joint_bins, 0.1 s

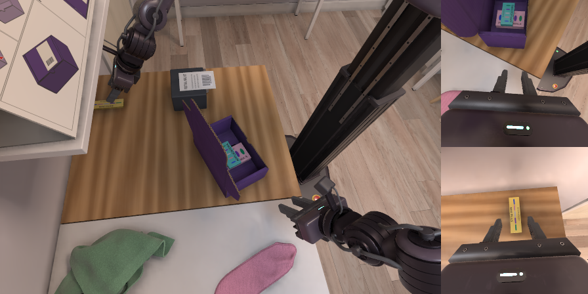R joints 32 42 -65 64 -10 -34 91, 599 -356 70, 58 -20 -79, -33 -94 0, 56. L joints -10 57 -31 101 -45 -5 2, 313 197 95, 10 -57 -82, -99 -6 -9, 30. Torso joints 920. Base. Camera 548 241 668, -24 -40 -88, -89 46 4

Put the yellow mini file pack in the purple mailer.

132 116 127 104 131 139 123 130 128 128 128 128 128 128 128 70 128 128 128 128
